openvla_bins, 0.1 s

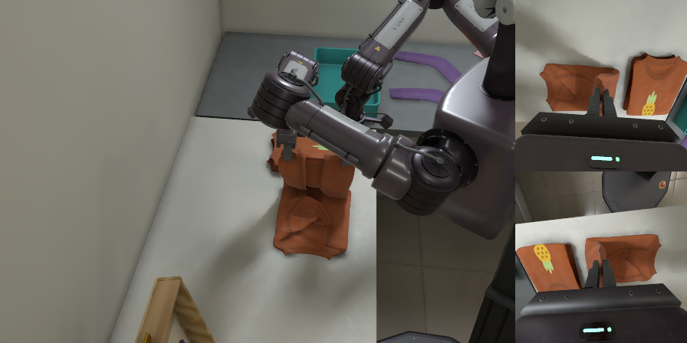R 229 -30 1652, 3 70 71, -15 71 -69, 6. L 79 -45 1670, 3 70 71, 15 -71 69, 4. Base. Camera 1245, -1 -75 -66

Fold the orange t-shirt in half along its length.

126 137 127 131 128 128 10 127 136 127 131 127 129 0 128 128 128
